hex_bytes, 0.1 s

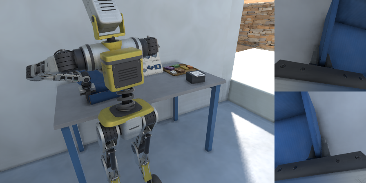R -186 556 1243, -15 94 31, 89 0 45, 9. L -413 556 1127, -16 94 31, 89 0 45, 10. Base. Camera 575, -3 42 91, 100 8 0

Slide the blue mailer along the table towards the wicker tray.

800800800800800800F00800800800800800800EB7800800800
